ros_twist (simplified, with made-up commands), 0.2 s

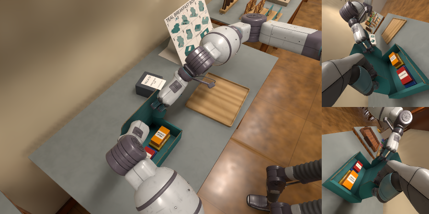R 767 -89 194, 42 -16 -89, 47 88 6, 0, tips 22 50 151, 30 68 152, 6 67 152. L 847 102 194, 42 -17 -89, 22 97 -8, 0, tips 21 -49 152, 30 -69 153, 6 -65 151. Base. Camera 663 499 942, 11 -61 -79, -98 -18 1

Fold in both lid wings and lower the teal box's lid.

right_twist: {linear: {x: -0.068, y: 0.031, z: -0.043}, angular: {x: -0.29, y: -0.62, z: -0.02}}
right_gripper: {position: 0.000}
right_thumb: {thumb_x: 0.000, thumb_y: 0.000, thumb_z: 0.000}
right_index: {index_x: 0.000, index_y: 0.000, index_z: 0.000}
right_middle: {middle_x: 0.000, middle_y: 0.000, middle_z: 0.000}
left_twist: {linear: {x: -0.060, y: 0.031, z: -0.053}, angular: {x: -0.27, y: -0.58, z: 0.00}}
left_gripper: {position: 0.000}
left_thumb: {thumb_x: 0.000, thumb_y: 0.000, thumb_z: 0.000}
left_index: {index_x: 0.000, index_y: 0.000, index_z: 0.000}
left_middle: {middle_x: 0.000, middle_y: 0.000, middle_z: 0.000}
cmd_vel: {linear: {x: 0.000, y: 0.000}, angular: {z: 0.00}}
